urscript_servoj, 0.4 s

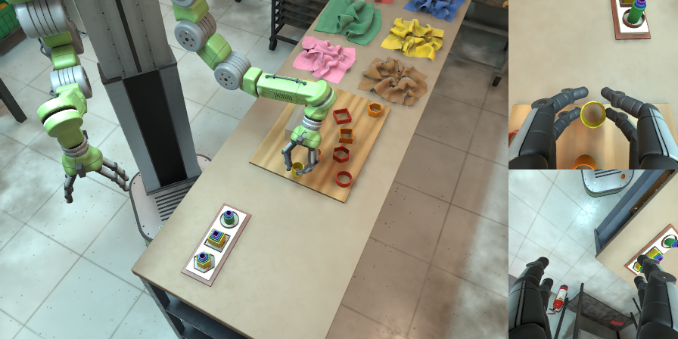R joints 2 -29 96 57 105 165 21, 469 -209 274, 11 0 -99, 15 99 1, 126, tips 18 -74 147, 18 74 147, -18 74 147, -18 -74 147. L joints 41 0 34 66 77 -125 47, 492 376 79, 34 -43 -84, -79 -62 0, 17, tips 18 18 144, 18 -15 143, -18 -25 146, -18 26 147. Torso joints 811. Base. Camera 1213 -29 1237, -54 19 -82, 37 93 -2
servoj([0.0337, -0.5049, 1.6840, 0.9999, 1.8279, 2.8806, 0.3725]) # right
rq_move(0) # right
set_thumb([0.018, -0.074, 0.147]) # right
set_index([0.018, 0.074, 0.147]) # right
set_middle([-0.018, 0.074, 0.147]) # right
set_ring([-0.018, -0.074, 0.147]) # right
servoj([0.7180, 0.0009, 0.6012, 1.1528, 1.3496, -2.1781, 0.8191]) # left
rq_move(220) # left
set_thumb([0.018, 0.018, 0.144]) # left
set_index([0.018, -0.015, 0.143]) # left
set_middle([-0.018, -0.025, 0.146]) # left
set_ring([-0.018, 0.026, 0.147]) # left
set_torso([0.811])
set_base([0.000, 0.000, 0.0000])

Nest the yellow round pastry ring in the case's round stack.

servoj([0.4991, -0.1115, 0.6322, 1.3258, 1.3019, -2.1162, 1.0152]) # left
rq_move(221) # left
set_middle([-0.018, -0.013, 0.143]) # left
set_ring([-0.018, 0.014, 0.143]) # left
set_base([0.000, 0.000, -0.0001])
